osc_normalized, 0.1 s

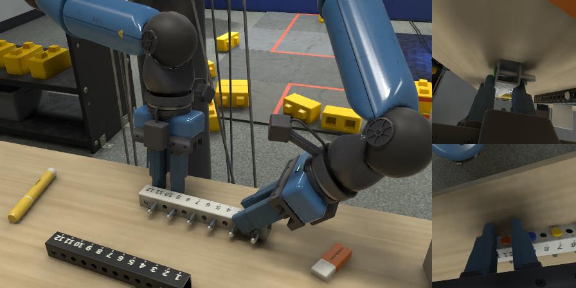R 339 -115 18, 13 -12 -98, 67 74 0, 22. L 456 -27 30, -49 -56 -67, 75 -66 0, 25. Camera 895 -204 427, -82 25 -52, 31 95 -3

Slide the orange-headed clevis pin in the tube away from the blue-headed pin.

[0.000, 0.000, 0.000, 0.000, 0.000, 0.000, 1.00, 0.000, 0.000, 0.000, 0.000, 0.000, 0.000, 1.00]
